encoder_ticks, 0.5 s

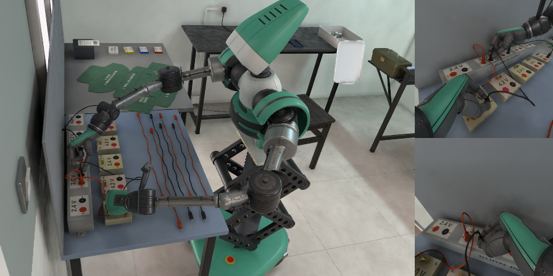R joints 87 7 -77 51 69 -38 57, 715 101 86, 0 62 -78, 100 0 1, 0, tips 16 37 124, 16 57 125, 7 45 63, -10 43 56, -22 41 51. L joints 79 60 -77 78 125 -49 -9, 590 235 50, -22 -59 -78, -94 33 2, 0, tips 16 -36 125, 16 -56 126, 7 -45 62, -10 -43 57, -22 -41 51. Torso joints 191. Base. Camera 677 1140 972, -29 -76 -58, -95 28 12
3037,2131,1167,2625,2838,1617,2691,0,16,37,124,16,57,125,7,45,63,-10,43,56,-22,41,51,2941,2736,1174,2932,3473,1487,1943,0,16,-36,125,16,-56,126,7,-45,62,-10,-43,57,-22,-41,51,191,0,0,2048

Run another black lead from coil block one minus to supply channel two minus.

3045,2134,1170,2637,2834,1596,2700,0,20,71,106,23,24,106,7,45,63,-10,43,57,-22,41,52,2951,2749,1176,2956,3459,1482,1969,0,20,-75,105,24,-20,104,7,-45,64,-10,-43,56,-22,-41,51,191,0,0,2048
